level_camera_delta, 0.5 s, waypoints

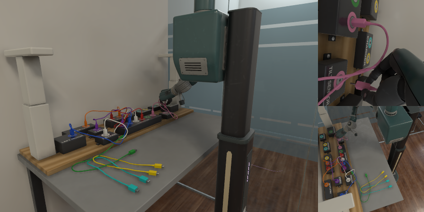R 36 287 1261, -2 66 75, -100 1 -4, 3, tips 16 33 124, 16 57 125, 7 45 66, -10 42 58, -22 41 53. Base. Camera 402, 0 23 97, 100 1 0

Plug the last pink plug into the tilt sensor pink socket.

R503510495499500501497t500505499i501494498m500500500r500500500l501499500 B500500500
